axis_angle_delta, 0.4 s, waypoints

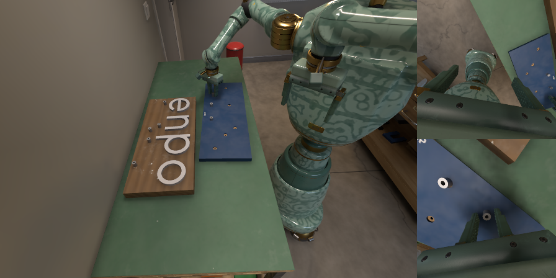R 124 -560 42, 2 1 -100, -1 -100 -1, 32. L 348 -16 333, 0 0 -100, 0 -100 0, 110. Base. Camera 842 97 698, -48 -49 -73, -66 75 -6

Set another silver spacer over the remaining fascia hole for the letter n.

right position: 1.5 -1.0 4.2; rotation: -0.01 0.02 -1.00 3.0; gripper: 3.5
left position: 0.0 0.0 0.0
base: 0.0 0.0 0.0
